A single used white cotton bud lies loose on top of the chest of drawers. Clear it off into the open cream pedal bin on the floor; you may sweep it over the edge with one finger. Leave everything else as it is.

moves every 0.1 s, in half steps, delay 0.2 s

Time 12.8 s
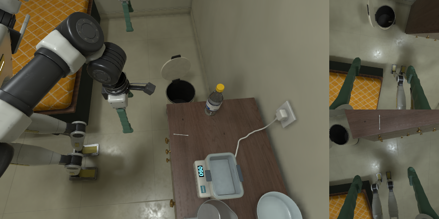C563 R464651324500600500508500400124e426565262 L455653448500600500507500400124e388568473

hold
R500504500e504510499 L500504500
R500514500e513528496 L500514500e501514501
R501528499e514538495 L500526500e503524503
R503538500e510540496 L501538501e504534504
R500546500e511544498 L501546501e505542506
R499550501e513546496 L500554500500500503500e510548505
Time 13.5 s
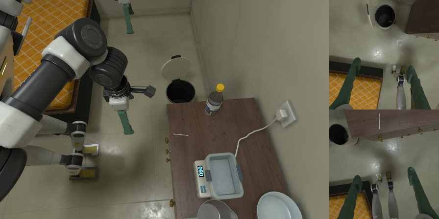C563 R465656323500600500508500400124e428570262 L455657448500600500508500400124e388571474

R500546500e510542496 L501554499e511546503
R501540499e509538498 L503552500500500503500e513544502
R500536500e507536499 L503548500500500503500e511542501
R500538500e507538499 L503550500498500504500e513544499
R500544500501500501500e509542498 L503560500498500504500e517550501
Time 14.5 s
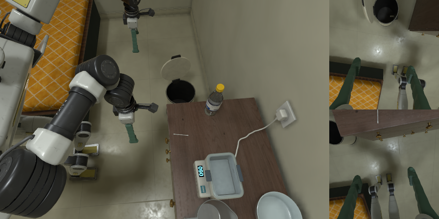C563 R465680323499600500508500400124e433593259 L457688448494600499508500400124e395597475

R500544500e510544496 L506566500498500504500e518558502
R500542500e510542496 L506564500500500506500e520558501
R500534500e507538496 L506556500e517552501
R499522499e503530497 L503540500500500503500e510540502
R497510500499500499500 L500520500e506522500
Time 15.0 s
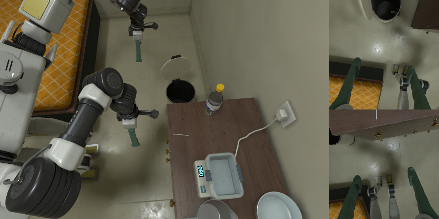C563 R465692324499600500508500400124e436606258 L458706448489599499508500400124e401613475

R497500500
hold
hold
hold
hold
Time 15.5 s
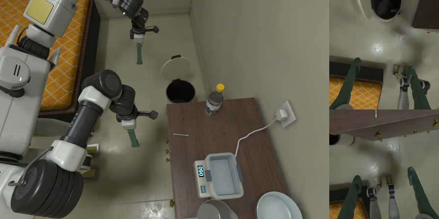C563 R464693324500600500508500400124e436609258 L458709448489599499508500400124e402618476

R500502492 L506502486500504497490
R500500479e491490478 L512500468500508494480
R500500465e482480468 L521498446500512494500
R501500456e479480465 L531498429500516492481
R502502452e484488458 L538496414498520489500
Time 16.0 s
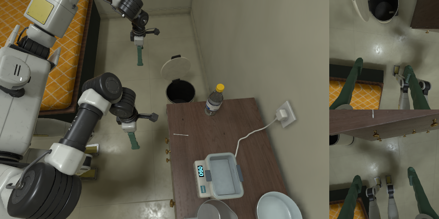C563 R464693319500600500508500400124e434607254 L461710441492600499502500400104e405618473

R501500450 L542494406496524487500
R501500453 L542492403496526487500
R501502459 L540490402496524487500e531490451
R502502469 L543488402495524486500e527486449
R500500479 L542488403495526486500
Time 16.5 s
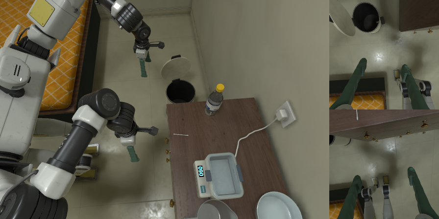C563 R465693308500600500508500400124e431606245 L471708419502600499482499402094e412616463

R499500487500500500500 L542486403495526486500
L540486402494524484500
L540486402492524485500
L540488402491526487500e528514459
L540488402491526487500
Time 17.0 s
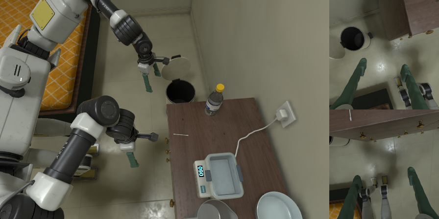C563 R465694303500600500508500400124e430606240 L482704391514599493459499409094e420614449

L538488401492526485500
L538488399489524485500e526524457
L538490399489524485500e526528457
L538494401488524487500e522522456
L535494398488524487500e518516451
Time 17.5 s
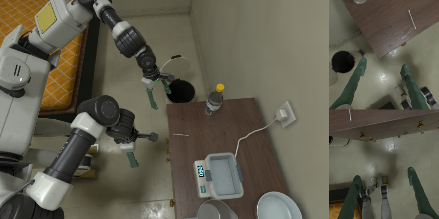C563 R465694303500600500508500400124e430606240 L494701360523595479436499423094e429619432

L534498397488524487500e517516447
L534500397488524487500
L532504398486524488500
L529508398486522488500
L526510406488520489500
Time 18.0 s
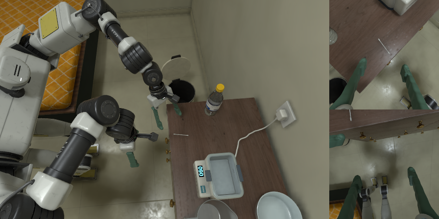C563 R465694303500600500508500400124e430606240 L503700335527590465421499438094e433623420

L523512418489516491500
L517510439490512492500
L511508461493508495500e502512479
L507504483
hold
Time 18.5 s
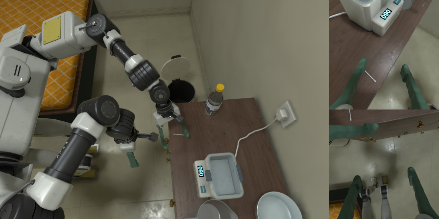C563 R465694303500600500508500400124e430606240 L509702313526584452412500452094e436631405

L500500500499500499500
hold
L501500501
L501502501
L501514501
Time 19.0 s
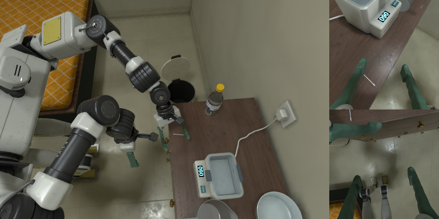C563 R465694304500600500508500400124e430606240 L509703311527583451412500453094e436632404

L506526503
L507530505
L506526503
L504520502
L503514500
